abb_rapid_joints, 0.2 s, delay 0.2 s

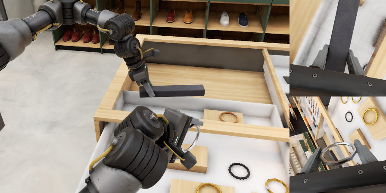R joints 65 -12 -29 71 -70 -52 -29, 658 160 299, 49 64 -59, -28 -52 -80, 75. L joints 113 80 -122 105 -61 -13 -54, 490 576 153, 40 10 -91, 23 -97 0, 43. Torso joints 721. Camera 643 -382 788, -15 81 -56, 98 18 -1
T_ROB_R: MoveAbsJ [64.8,-11.7,-28.6,71.4,-70.0,-52.0,-28.9], vmax, fine, tool0;
T_ROB_R: g_MoveTo 75.3;
T_ROB_L: MoveAbsJ [113.5,80.3,-121.6,105.3,-61.0,-13.2,-54.5], vmax, fine, tool0;
T_ROB_L: g_MoveTo 42.5;
Set_torso [720.7];

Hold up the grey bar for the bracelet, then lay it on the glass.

T_ROB_R: g_MoveTo 65.4;
T_ROB_L: MoveAbsJ [118.2,79.4,-115.9,114.2,-68.5,-9.4,-55.5], vmax, fine, tool0;
T_ROB_L: g_MoveTo 32.8;
